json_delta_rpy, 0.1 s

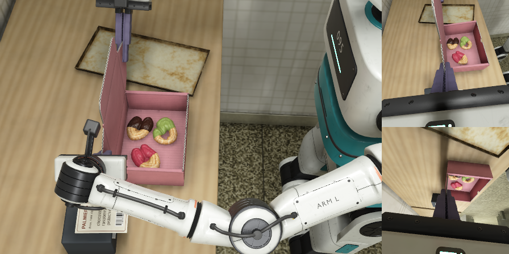R 606 -176 176, 7 64 -76, -99 11 0, 2. L 624 114 177, -1 -64 -77, -100 2 0, 2. Base. Camera 443 661 1094, -1 -56 -83, -100 1 0

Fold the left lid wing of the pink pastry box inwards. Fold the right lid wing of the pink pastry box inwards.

{"right": {"position": {"x": -2.8, "y": 1.0, "z": 0.0}, "rotation": {"roll": 0.0, "pitch": 0.1, "yaw": -4.3}, "grip": 0.00}, "left": {"position": {"x": -2.6, "y": -0.2, "z": -0.1}, "rotation": {"roll": 0.1, "pitch": 0.0, "yaw": 3.8}, "grip": 0.00}}
